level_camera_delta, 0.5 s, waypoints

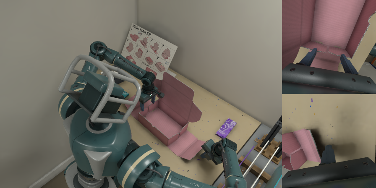R 330 1063 597, -26 92 30, 61 40 -69, 0. L 46 1005 892, 1 100 2, -73 2 -69, 77. Base. Camera 1089, 0 71 70, 100 -1 0

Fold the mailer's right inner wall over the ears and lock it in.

R480492520507502500500 L499506500500500500499 B500500500
